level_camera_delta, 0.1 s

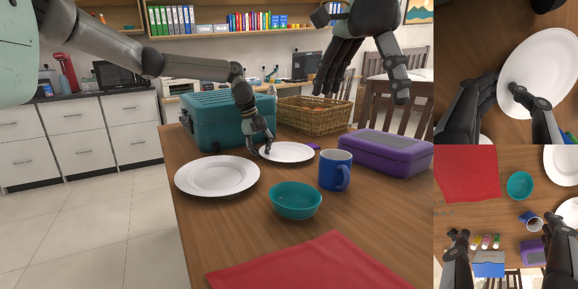R 241 68 401, 0 100 0, -29 0 96, 126, tips 0 -75 145, 23 74 147, 0 74 147, -23 74 147. L 148 334 785, 29 96 -4, 95 -30 -14, 11, tips 0 13 146, 23 -12 147, 0 -16 146, -23 -12 147. Camera 355, -3 35 94, 100 8 0

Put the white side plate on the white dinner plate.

R501500500500500500500 L501499499499500496490t500490495i500506497m500504499r500505498
